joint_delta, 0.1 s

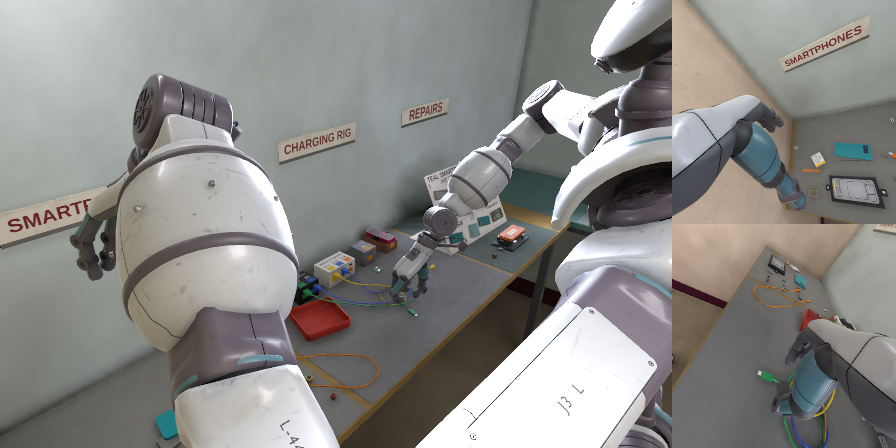R joints 100 72 -138 114 91 -11 -29, 452 -314 38, 0 2 -100, 52 85 2, 19, tips 24 31 133, 25 85 135, 9 55 93. L joints 68 70 -36 117 63 -91 45, 621 414 488, 0 0 -100, -99 -17 0, 119, tips 22 14 152, 30 -130 154, 6 -130 154. Torso joints 558. Base. Camera 137 771 825, 41 -80 -44, -89 -46 0

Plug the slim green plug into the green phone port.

R496498501497500503499497t500503500i500497501m500500500 B500500500
